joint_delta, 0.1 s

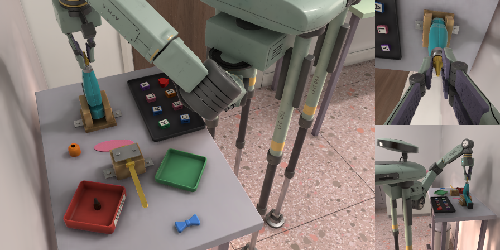R joints -31 122 52 86 48 115 -151, 563 -188 1220, -6 -16 -98, 94 -35 0, 12. Torso joints 617. Base. Camera 955 467 1696, -55 -47 -69, -66 75 1

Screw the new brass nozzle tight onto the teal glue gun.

R499508518490483500610488 B500500500
